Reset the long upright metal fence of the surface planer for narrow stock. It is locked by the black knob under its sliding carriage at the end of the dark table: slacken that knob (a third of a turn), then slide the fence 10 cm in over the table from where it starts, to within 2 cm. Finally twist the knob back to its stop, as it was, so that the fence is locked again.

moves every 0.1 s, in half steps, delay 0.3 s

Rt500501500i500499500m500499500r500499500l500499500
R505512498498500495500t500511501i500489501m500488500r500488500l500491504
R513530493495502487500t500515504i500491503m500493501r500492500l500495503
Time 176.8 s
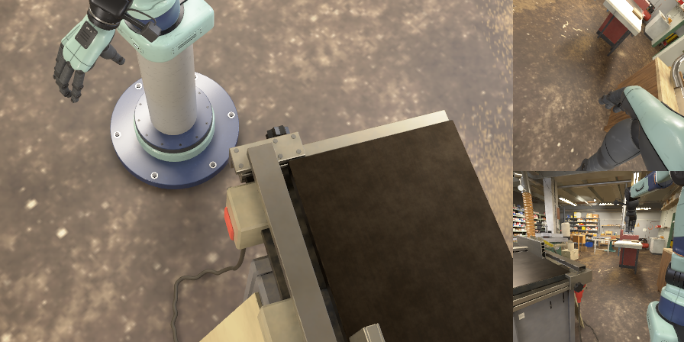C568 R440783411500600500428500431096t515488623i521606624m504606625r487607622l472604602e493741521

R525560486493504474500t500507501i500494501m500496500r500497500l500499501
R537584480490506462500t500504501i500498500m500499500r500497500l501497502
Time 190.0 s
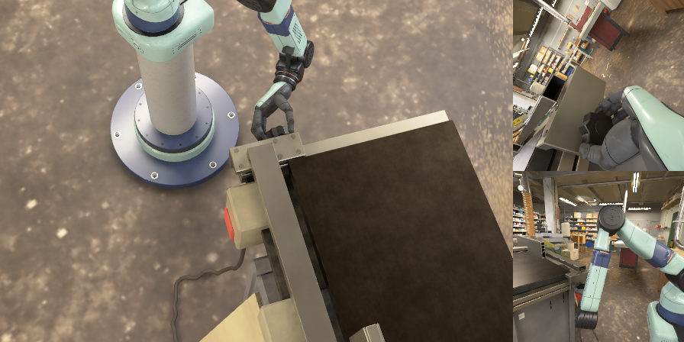C568 R536868422528500404406517472049t521518624i520582626m502582625r488575621l472576609e519777466

R585500527
R589500528e539518542
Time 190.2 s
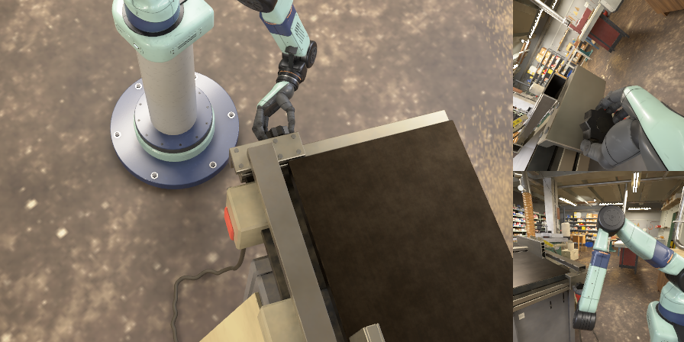C568 R538868422527500404405517473049t521523624i521588626m502587626r487578622l472576609e519778466

R587498528t498538483r501493499e542516554
R582498528e540514554
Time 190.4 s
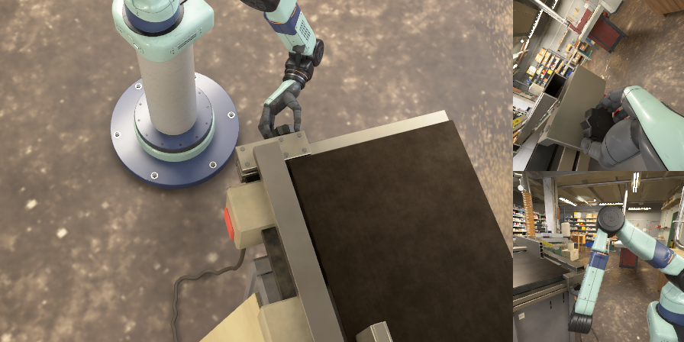C568 R543868424527501404405517474049t522524623i521589625m502588626r487577622l472576609e521779467

R577498525
R564498520
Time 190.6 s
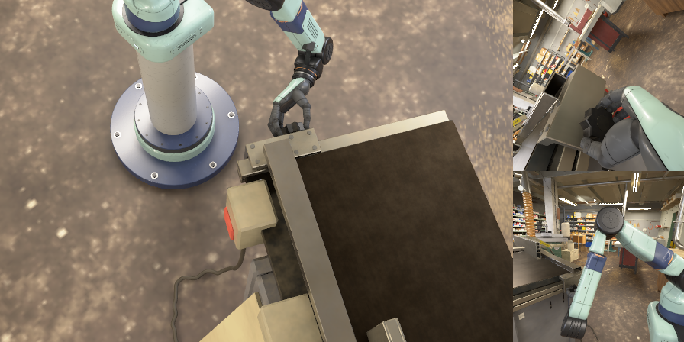C568 R549868426527501404405516474049t523524623i521589625m502588626r487577622l472576609e523780469

R551498519
R536498513
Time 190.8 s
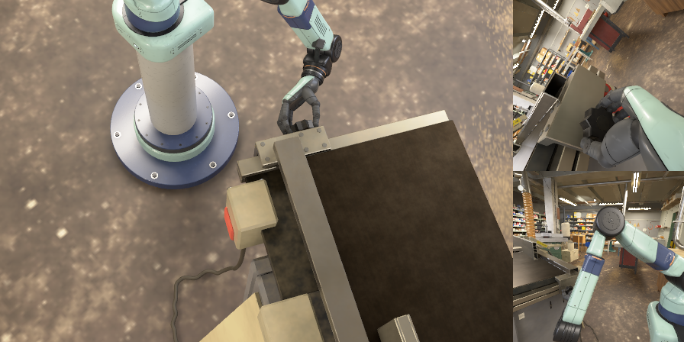C568 R553868427527501404405516474049t523524623i521589625m502588626r487577622l472576609e526781474

hold
hold
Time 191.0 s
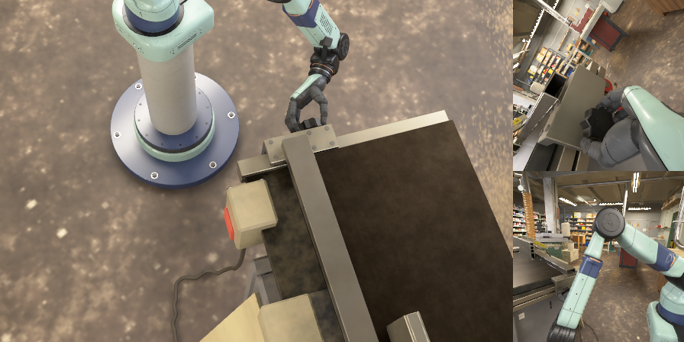C568 R558868428527501404405516474049t523524623i521589625m502588626r487577622l472576609e528783476

hold
R504496504500496491500
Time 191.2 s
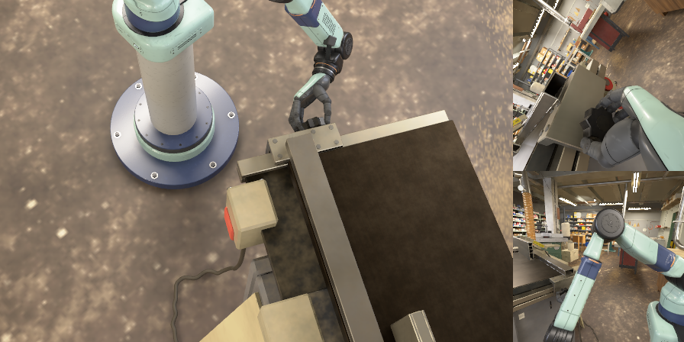C568 R561868429527501404405516474049t523524623i521589625m502588626r487577622l472576609e529783476

R495496502504496479500
R491496500512496454500
